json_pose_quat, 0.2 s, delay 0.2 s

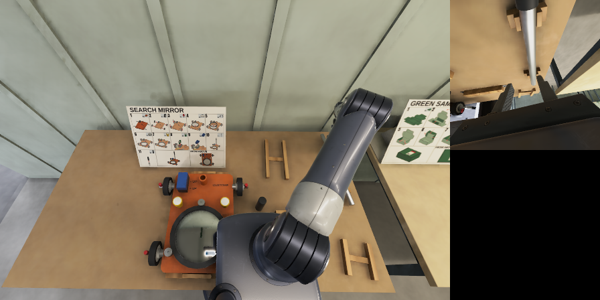R 423 -355 98, -64 -6 -76, 16 -99 -5, 50. Base. Head 0 57. Camera 11 152 828, 54 0 -84, 0 -100 0
{"arm": {"position": [0.423, -0.355, 0.098], "rotation": [0.004, 0.936, 0.083, -0.343], "gripper": 0.050}, "base": [0.000, 0.000, 0.000], "head": [-0.001, 0.996]}

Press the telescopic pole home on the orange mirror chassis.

{"arm": {"position": [0.419, -0.377, 0.080], "rotation": [0.008, 0.938, 0.035, -0.345]}}
